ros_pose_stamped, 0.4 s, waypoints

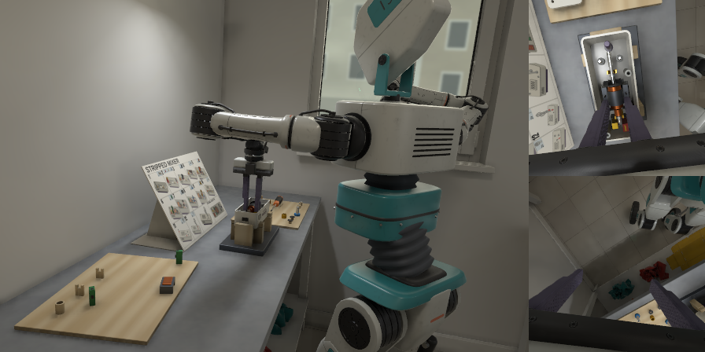R 319 -320 309, 0 0 -100, 0 100 0, 128. L 457 170 129, 0 0 -100, -76 -65 0, 28. Base. Camera -560 860 486, 79 -57 -20, -58 -82 6
right_pose: {position: {x: 0.3194, y: -0.3201, z: 0.3086}, orientation: {x: -0.001, y: -1.000, z: 0.000, w: 0.000}}
right_gripper: {position: 0.1280}
left_pose: {position: {x: 0.4574, y: 0.1704, z: 0.1293}, orientation: {x: 0.908, y: -0.420, z: 0.000, w: 0.001}}
left_gripper: {position: 0.0279}
base: {forward: 0.0000, left: 0.0000, turn_left: 0.000}

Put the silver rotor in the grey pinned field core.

right_pose: {position: {x: 0.3193, y: -0.3201, z: 0.3086}, orientation: {x: -0.001, y: -1.000, z: 0.000, w: 0.000}}
left_pose: {position: {x: 0.4581, y: 0.1697, z: 0.1187}, orientation: {x: 0.908, y: -0.420, z: 0.002, w: 0.001}}
left_gripper: {position: 0.0001}
